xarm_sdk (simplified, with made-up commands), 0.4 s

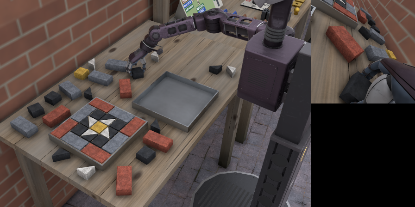R 628 18 24, 0 0 -100, 56 83 0, 48, tips 13 9 104, 20 69 105, 5 69 106, -8 34 56, -18 33 50. Base. Camera -251 1064 1002, 45 -61 -65, -80 -59 0
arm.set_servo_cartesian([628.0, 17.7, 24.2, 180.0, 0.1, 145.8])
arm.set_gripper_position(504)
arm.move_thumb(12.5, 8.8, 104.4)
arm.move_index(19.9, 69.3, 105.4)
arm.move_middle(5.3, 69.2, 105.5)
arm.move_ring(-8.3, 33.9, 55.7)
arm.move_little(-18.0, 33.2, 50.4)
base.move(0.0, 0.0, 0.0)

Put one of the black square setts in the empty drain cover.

arm.set_servo_cartesian([627.8, 17.5, 23.8, 180.0, 0.1, 145.8])
arm.set_gripper_position(322)
arm.move_thumb(13.8, 26.7, 102.3)
arm.move_index(18.9, 60.0, 104.1)
arm.move_middle(5.4, 60.2, 103.2)
arm.move_ring(-8.3, 33.9, 51.9)
arm.move_little(-17.1, 33.3, 46.8)
